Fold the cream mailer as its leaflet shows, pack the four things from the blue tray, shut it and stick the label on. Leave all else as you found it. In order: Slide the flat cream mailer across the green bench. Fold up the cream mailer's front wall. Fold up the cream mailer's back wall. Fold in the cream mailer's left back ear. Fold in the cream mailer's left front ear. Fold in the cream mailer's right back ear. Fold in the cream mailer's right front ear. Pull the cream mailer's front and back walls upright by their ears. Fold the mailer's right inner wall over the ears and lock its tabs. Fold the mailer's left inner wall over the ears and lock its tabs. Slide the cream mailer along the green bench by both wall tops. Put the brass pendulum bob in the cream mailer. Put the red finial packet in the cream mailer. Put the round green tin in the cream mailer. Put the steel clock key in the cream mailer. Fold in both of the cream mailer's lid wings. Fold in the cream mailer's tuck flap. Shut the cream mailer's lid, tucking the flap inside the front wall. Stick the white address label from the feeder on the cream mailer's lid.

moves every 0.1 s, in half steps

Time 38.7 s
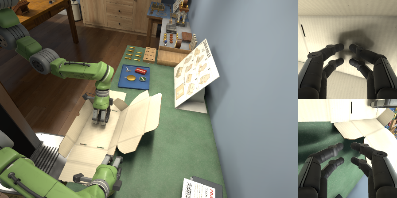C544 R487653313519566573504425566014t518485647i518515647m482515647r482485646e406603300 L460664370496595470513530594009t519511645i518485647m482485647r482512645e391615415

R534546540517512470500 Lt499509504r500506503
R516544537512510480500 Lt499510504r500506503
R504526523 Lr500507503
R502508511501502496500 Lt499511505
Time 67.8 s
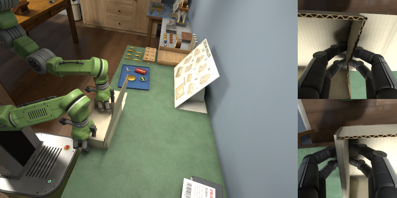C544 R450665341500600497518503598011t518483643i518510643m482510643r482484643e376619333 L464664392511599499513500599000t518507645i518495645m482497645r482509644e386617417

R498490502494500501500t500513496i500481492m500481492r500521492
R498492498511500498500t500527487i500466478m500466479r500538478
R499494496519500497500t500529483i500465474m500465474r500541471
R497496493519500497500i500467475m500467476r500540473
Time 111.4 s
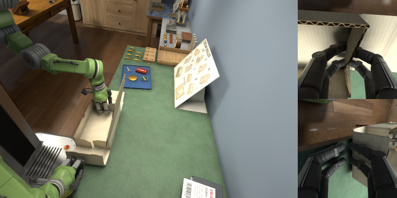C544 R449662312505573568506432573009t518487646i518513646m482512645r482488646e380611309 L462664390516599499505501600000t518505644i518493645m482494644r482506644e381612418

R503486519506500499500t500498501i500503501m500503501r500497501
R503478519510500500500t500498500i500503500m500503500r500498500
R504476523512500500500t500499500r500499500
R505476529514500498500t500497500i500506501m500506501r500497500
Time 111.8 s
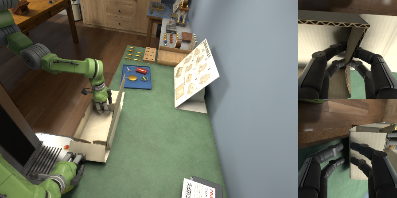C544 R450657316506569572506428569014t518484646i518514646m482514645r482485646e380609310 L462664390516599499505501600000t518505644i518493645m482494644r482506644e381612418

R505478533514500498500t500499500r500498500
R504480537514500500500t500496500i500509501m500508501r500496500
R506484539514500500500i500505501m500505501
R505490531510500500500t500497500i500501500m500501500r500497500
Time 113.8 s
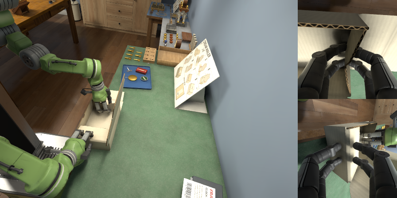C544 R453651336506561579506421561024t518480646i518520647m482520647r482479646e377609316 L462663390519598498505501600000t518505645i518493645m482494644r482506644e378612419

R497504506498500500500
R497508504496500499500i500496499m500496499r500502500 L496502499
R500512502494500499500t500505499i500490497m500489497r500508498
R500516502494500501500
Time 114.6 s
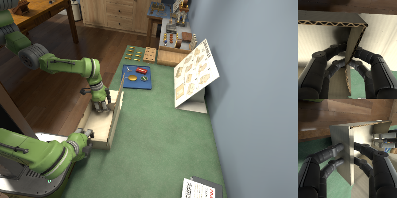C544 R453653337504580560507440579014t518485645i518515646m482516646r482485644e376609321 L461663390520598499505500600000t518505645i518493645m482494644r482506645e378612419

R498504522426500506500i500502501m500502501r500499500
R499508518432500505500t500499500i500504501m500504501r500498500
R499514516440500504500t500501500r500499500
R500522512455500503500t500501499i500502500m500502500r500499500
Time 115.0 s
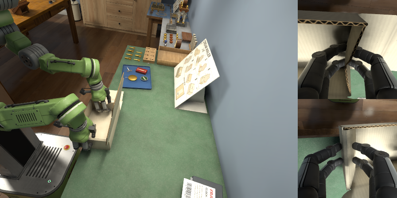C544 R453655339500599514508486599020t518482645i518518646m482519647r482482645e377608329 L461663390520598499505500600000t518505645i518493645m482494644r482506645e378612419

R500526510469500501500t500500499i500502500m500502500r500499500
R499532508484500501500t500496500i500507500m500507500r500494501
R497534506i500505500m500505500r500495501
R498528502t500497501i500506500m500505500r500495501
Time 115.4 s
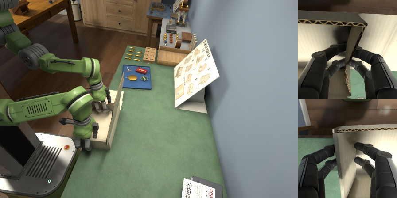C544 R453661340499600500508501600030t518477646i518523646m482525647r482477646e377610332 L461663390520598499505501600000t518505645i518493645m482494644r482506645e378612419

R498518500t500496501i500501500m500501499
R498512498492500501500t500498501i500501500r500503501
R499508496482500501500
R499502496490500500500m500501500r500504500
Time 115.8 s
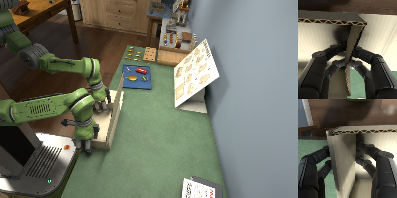C544 R453664339499600493508507599035t518475647i518526646m482526646r482477647e378611333 L461663390520598498505501600000t518505644i518493645m482494644r482506645e378612419

R497500493511500498500m500501501r500505500
R497498491523500498500m500501501r500505500
R497496491527500498500t500502500i500498500m500498500r500503500
R499494494527500498500t500517494i500476492m500476492r500521491
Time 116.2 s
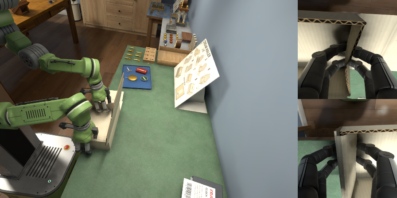C544 R453664339500600506508494600035t518475647i518527647m482528647r482481647e376611330 L461663390520598498505501600000t518505645i518493645m482494644r482506645e378612419

R499496494525502498500t500529487i500459480m500459480r500538478
R499496496516500499500t500531482i500456472m500456472r500544468
R500496502508500499500t500521487i500471481m500471482r500537473
R499496504502500498500t500519489r500536475
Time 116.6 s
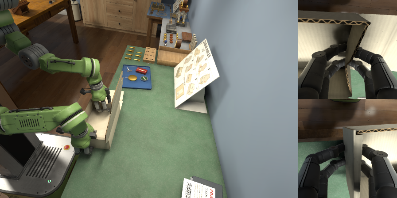C544 R452664337501598518509482598003t518490641i518509641m482510641r482490642e375611328 L462663390520598498505501600000t518505645i518493645m482494644r482506645e378612419

hold
hold
R499500506492498501500t500517491i500473484m500473485r500533479
R501504508482498501500t500508496i500487494m500487494r500516492
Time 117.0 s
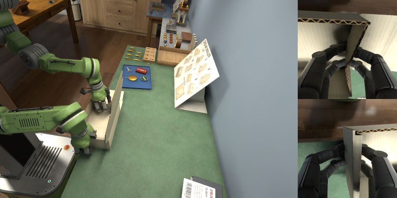C544 R452664338501599515508485598003t518490641i518509641m482510641r482490642e375612329 L462663390520598498505501600000t518505645i518493645m482494644r482506645e378612419

R500504512475500502500t500499500i500500501m500500501r500501500
R500500514473500502500i500501500m500501500r500500499
R500494514475500502500t500501499i500502500m500502500r500501499
R500490510480500501500t500498503i500502503m500502503r500503500
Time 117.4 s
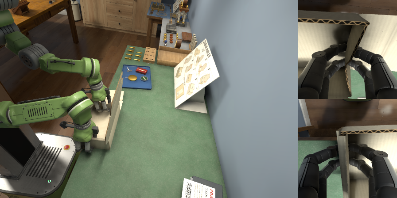C544 R453664338499600499508501600008t518486643i518510642m482510642r482486644e377611332 L462663390520598499505500600000t518505645i518493645m482494644r482506645e378613419

R499490504494500499500t500512496i500483494m500483494r500523490 Lt500470479i500543466m500542465r500456464
R498494498510500500500t500526487i500467480m500466480r500540475
R498494498518500499500t500529482i500465474m500465474r500543469
R499494496519498497500t500526484i500467476m500467476r500541471
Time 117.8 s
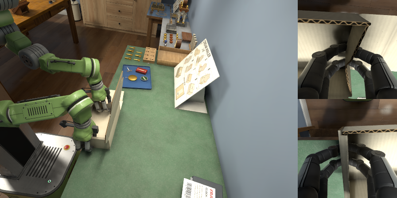C544 R452663338499600500509500600003t518488643i518507642m482507642r482488644e377611331 L462663391520598498505501600000t518505645i518493645m482494644r482506645e378612419

R499494496519498497500m500466476
R499494496518500499500
R498494498514500498500i500465475m500465475
R498496498511500498500
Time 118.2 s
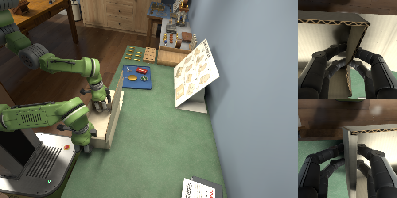C544 R452663338500599511509489599003t518489642i518508643m482508643r482489644e375611329 L462663390520598498505501600000t517505645i518493645m482494644r482506645e378612419

R500496500506500499500
R500496500t500524486i500464473m500464473r500539473
hold
hold
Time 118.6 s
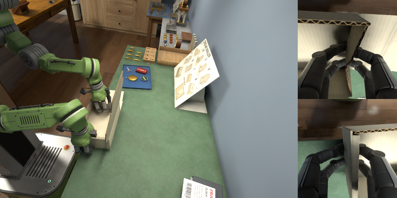C544 R453662338501599514509486599003t518489642i518508643m482508643r482489644e375611329 L462663390520598498505501600000t517505645i518493645m482494644r482506645e378612419

R498502500
R498506500496498501500
R498510502479498503500
R499514506463500502500
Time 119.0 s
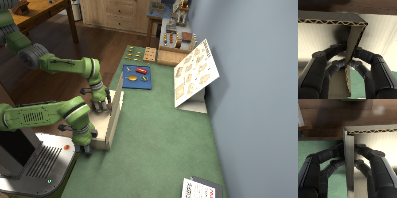C544 R453664337500600504508496600003t518489643i518507642m482508643r482489644e376611330 L462663390520598498505501600000t517505644i518493645m482494644r482506645e378613419

R499514508463500502500
R497512506469500503500
R497514504479500503500i500467476m500466475
R498514502488500502500
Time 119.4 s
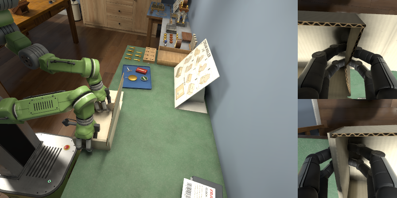C544 R453665338498599484508516598002t518487643i518506641m482506641r482488644e378611334 L461663390520598498505501600000t517505644i518493645m482494644r482506645e378612419

hold
Rt501526484i500468478m500467477r500540471
R496512499
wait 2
R496516499498500500500
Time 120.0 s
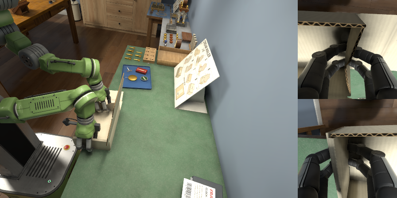C544 R453665338498598483508517598002t519487643i518506641m482506641r482488645e379611335 L461663390520598498505501600000t517505644i518493645m482494644r482506645e378612419

R496520499496500499500
R496524499494500501500
R496526499494500501500
hold
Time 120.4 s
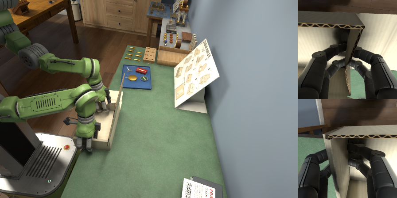C544 R453665338498598479508521598003t519487643i518505640m482506641r482488645e379611335 L461663391520598498505501600000t517505644i518493645m482494645r482506645e378612419

hold
Rt500524486i500471481m500470480r500539473
R494522497t500521489i500476486m500475485r500534478 Lt501471480i500543467r500456463
Rt500518491i500479489m500479488r500530482
R494520497t500516493i500482491m500481490r500528484
Rt500515494i500484493m500483492r500526486
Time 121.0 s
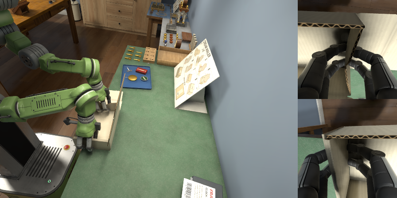C544 R453665338498598479508521597003t518486643i518505640m482506641r482487645e379611335 L461663391520598498505501600000t518505644i518493645m482494645r482506645e378612419

Rt500514494i500485494m500485493r500525487
Rt500513494i500486494r500524487
Rt500512495i500487495m500486494r500523489
R494520497504500501500t500511496i500489496m500488495r500521490
R495512495520500499500t500509497i500492498m500491497r500518492
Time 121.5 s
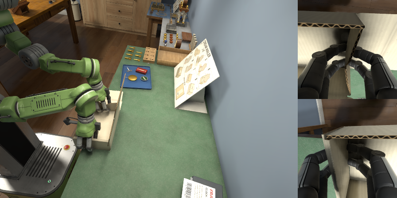C544 R453665338498598480508520598003t518486644i518505640m482506641r482487645e379611335 L461663391520598498505501600000t518505645i518493645m482494644r482506645e378612419

R495504493537500498500t500507498i500494499m500493498r500516493
R495500493545500497500t500506498i500495499m500494498r500514494
R495500493541500497500t500505498r500513494
R496506497512500498500t500504499r500512495
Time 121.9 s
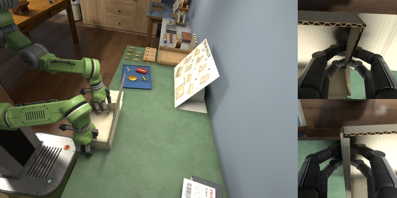C544 R453665338500600508508492599005t518486644i518507643m482508643r482487645e376611330 L461663390520598498505501600000t518505645i518493645m482494644r482506645e378612419

R495512503482500501500t500503499r500511496
R497516506469500503500r500510497
R497520506469500505500t500502499m500493496
R495520503477500502500i500495498m500494497r500510496
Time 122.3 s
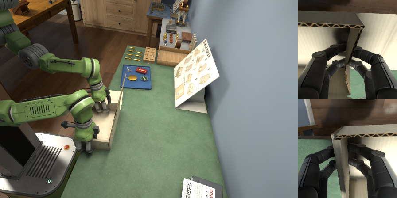C544 R453665338499600490508510599005t518485644i518506642m482507642r482487645e378611333 L461663390520598498505501600000t518505645i518493645m482494644r482506645e378612419

R496520501486500502500m500496499
Ri500497499m500497500
R494518497
Rr500510497
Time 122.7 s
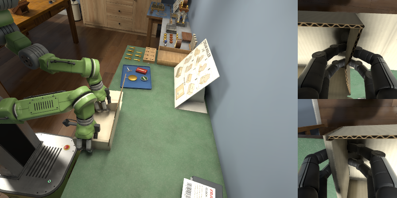C544 R453666338499599484508516598005t518485644i518506641m482507642r482486645e378611334 L461663390520598498505501600000t518505645i518493645m482494644r482506645e378612419

hold
R494514499504500503500t500507497i500493497m500492497r500515494
R495508495516498501500t500518492i500479488m500479488r500529484
R495502493530494501500t500528484i500468476m500467476r500541471
R495498493538496500500i500467476r500541472
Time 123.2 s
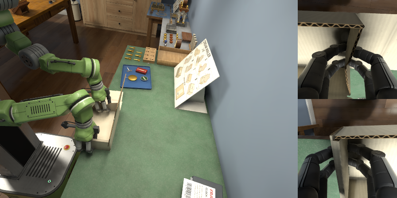C544 R453666338499600495506505600003t518487643i518506641m482506641r482488644e377611332 L461663390520598498505501600000t518505645i518493645m482494644r482506645e378612419

R495496495539498498500t500525485i500466475m500467475
R494496497533500497500i500465474m500466475r500540473
R496498497523500498500t500524486i500464472m500465474
R498506500i500463471m500465473r500539474
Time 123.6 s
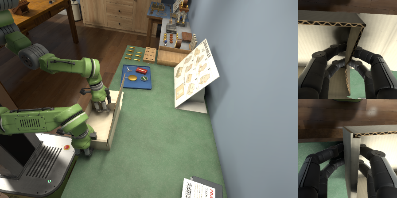C544 R452666337501598518506482598003t518489643i518507642m482507642r482488643e375612328 L461663390520598498505501600000t518505645i518493645m482494644r482506645e378613419

R500514502502498500500 Lt500471481m500543464r500456462
R498522502494498501500
R497530504488500502500t500522488i500463470m500464472r500538476
R497536504477500504500t500524486i500465475m500465475r500539473
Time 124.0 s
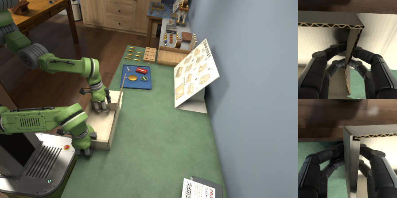C544 R453666337502599514506486599002t518489642i518507642m482507642r482489643e376612329 L461663390520598498505501600000t518505645i518493645m482494644r482506645e378612419

R497538504469500505500
R497538504469500505500
R497538504473500504500
R498538502483500503500i500467478m500467477
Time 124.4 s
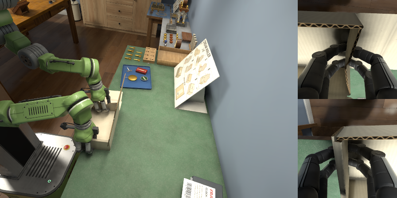C544 R453666338501600492506508599002t518488643i518506640m482506641r482488643e377612333 L461663391520598498505501600000t518505645i518493645m482494644r482506645e378612419

hold
R496536497
hold
R496534497
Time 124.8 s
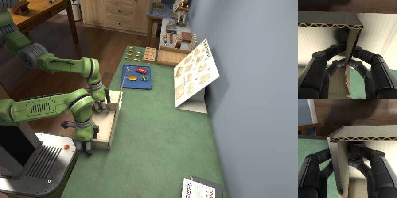C544 R453666338501599489506511599002t518487643i518505640m482506640r482488643e377612333 L461663391520598498505501600000t518505645i518493645m482494645r482506645e378613419

R496522497508498503500
R496508497516498503500
R496500497514500502500
R498496498510500500500t500519490i500474485m500474484r500532481 Li500542468
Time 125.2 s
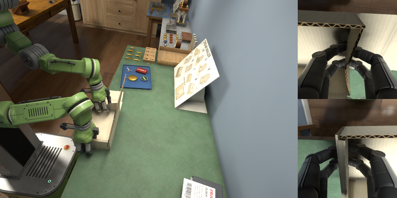C544 R453666337499600497506503600003t518488643i518506641m482506641r482488644e377611332 L461663390520598498505501600000t518505645i518493645m482494644r482506645e378613419

R498496500t500507497i500490495m500490495r500512495
Rt500499500i500499499m500499499r500500501
Ri500499499m500500499r500499500
Rt500500499i500499499r500501499
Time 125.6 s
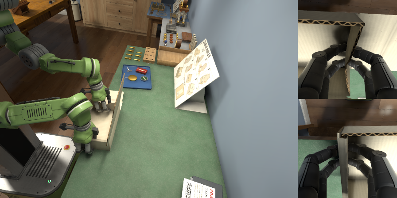C544 R453666338500600499506501600007t518485644i518508642m482508642r482485645e376611331 L461663390520598498505501600000t518505645i518493645m482494644r482506645e378612419

Rr500502499
R498500500502500500500
Rt500502499i500497498m500498499
Rr500503499
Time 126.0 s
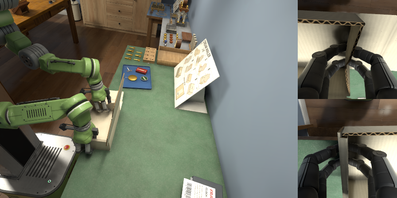C544 R453666338500600500506500600007t518485643i518508641m482508641r482485644e376611331 L461663390520598498505501600000t517505645i518493645m482494644r482506645e378612419

Rm500497499
Rt500502499i500496498r500504499
R496498499
Rt500503499m500497499r500505499
Ri500495498m500496499
hold
Rm500496498
Ri500494497r500505498
Rt500498500i500498498m500500499r500501499
Rt500497500i500499498m500501499r500500499
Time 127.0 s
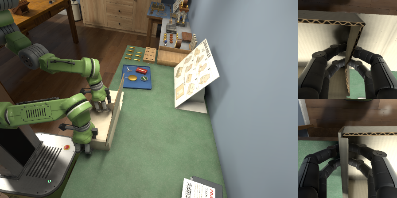C544 R452666337500600500506500600007t518485643i518508641m482508642r482485644e376611331 L461663390520598498505501600000t517505645i518493645m482494644r482506645e378612419

Rt500497500m500501499
Ri500499499m500501499r500500499
Rt500501500i500500499m500502500r500500499
hold
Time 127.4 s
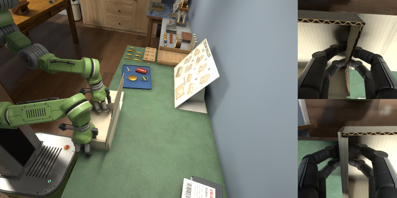C544 R452666337500600500506500600011t518483643i518509641m482510641r482484644e376611331 L461663390520598498505501600000t517505645i518493645m482494644r482506645e378612419

Rr500499500
hold
hold
Rt500493502i500510503m500511503r500492502
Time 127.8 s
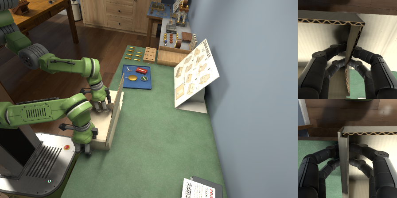C544 R452665337500600500506500600010t518484643i518510641m482511641r482483643e376611331 L461663390520598498505501600000t517505645i518493645m482494644r482506645e378612419

Rt500491503i500516505m500514505r500490503
Rt500491502i500519505m500513504r500491502
Rt500494501i500514503m500511503r500495501
R496502499t500496501i500507502m500510503r500497501
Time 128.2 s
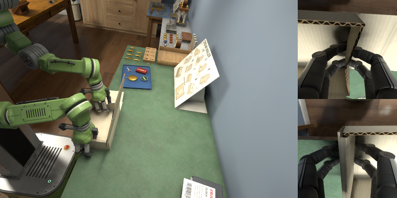C544 R452665337500600500506500600038t518474646i518528645m482523645r482474646e376611331 L461663390520598498505501600000t517505645i518493645m482494644r482506645e378612419

Rm500509503 Lt501471481r500456461
Rm500508502
Ri500502501m500507502
Rm500507501
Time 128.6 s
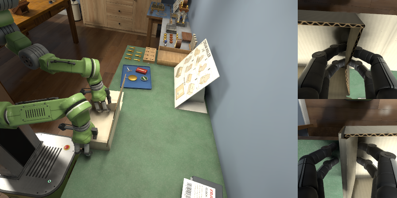C544 R452665337500600500506500600042t518472646i518530647m482529647r482472647e376611331 L461663390520598498505501600000t518505645i518493645m482494644r482506645e378612419

Ri500501501
hold
Rt500501500m500502501r500502500
R506498501498500489500t500502500i500497499m500497500r500504499
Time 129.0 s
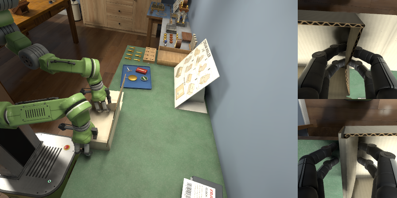C544 R453665337501600500506500600042t518472646i518530647m482530647r482473647e376611331 L461663390520598498505501600000t518505645i518493645m482494644r482506645e378612419

R514486500496502473500t500506499i500491498m500491498r500509498
R521480497496502463500t500509498i500485496m500484496r500514496
R523478498497500457500t500510497i500483495m500484495r500515495
R525480498498500453500
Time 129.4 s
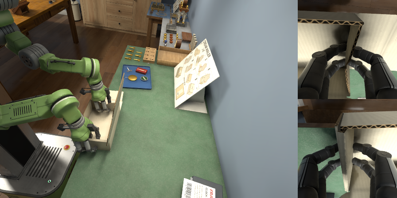C544 R458661337529596498507500600018t518482644i518516643m482516643r482486643e367616331 L461663390520598498505501600000t518505645i518493645m482494644r482506644e378612419

R525482498498500453500t500497502i500506503m500507503r500493503
R521486497496500453500i500509504m500509504r500490504
R516490499496500451500i500508504m500507504r500492504
R512496500496500451500t500501500i500497500m500498500r500502500
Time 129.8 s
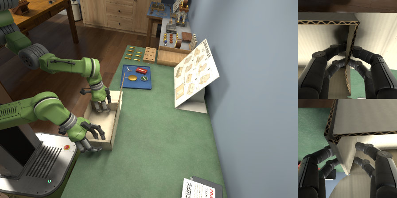C544 R464658337560580496507500600030t518478646i518524647m482523647r482478647e353622330 L462663390520598498504501600000t518505645i518493645m482494644r482506644e378612419

R511498498498500453500t500506498i500488497m500490497r500511497
R506498499497500467500t500510497i500482494m500484494r500516494
Rt500511496i500481492m500483493r500517493
Ri500485494m500489496
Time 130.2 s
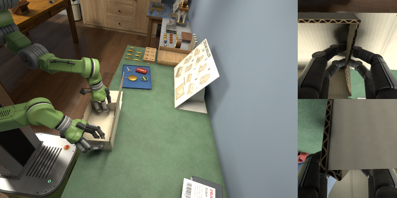C544 R466657336574567494507501600006t518488643i518509642m482510643r482489643e344625328 L461663390520598498505501600000t518505645i518493645m482494644r482506644e378612419

Rt500508497i500491497m500489496r500514495
Rt500507498i500493498
Ri500493498m500489496
R498500502
Rm500488495
Rm500489495
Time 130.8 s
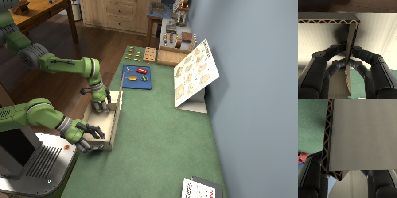C544 R466657336574567494507501600005t518488644i518509643m482510643r482490644e344625328 L461663390520598498504501600000t518505645i518493645m482494644r482506644e378612419

R500506502i500494498m500490496r500512495
R500514502t500506498
R498522502i500495499
R496526501t500505498
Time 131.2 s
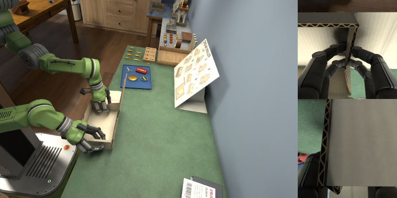C544 R466659336574567494507500600005t518488644i518509643m482510644r482490644e344626328 L461663390520598498504501600000t518505645i518493645m482494645r482506645e378612419

R494530501i500496499m500491496r500511495
R494534501
R496530501
Ri500493496m500492497r500510496
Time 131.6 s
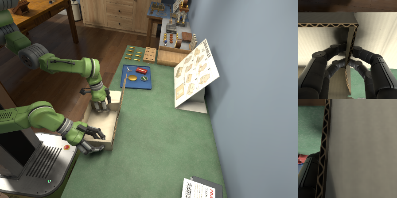C544 R466661336575566494507501600005t518488644i518509643m482510643r482489644e344626328 L461663390520598498504501600000t518505645i518493645m482494645r482506645e378612419

hold
hold
R494526499t501505499i500494498m500493498r500510497
R494530499t501504499i500495499m500494498r500509497
R494532501r500508497
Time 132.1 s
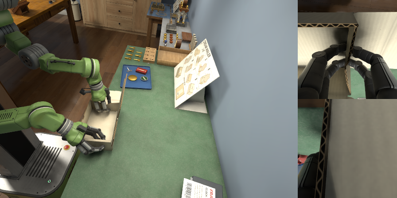C544 R466661336575566494507500600005t518487645i518509643m482510643r482489644e344626328 L461663390520598498504501600000t518505645i518493645m482494645r482506645e378612419

Rt500504498r500508497
R496530499t500504498i500496498m500495498
hold
Rt500504499m500495499 Li500542469m500543463
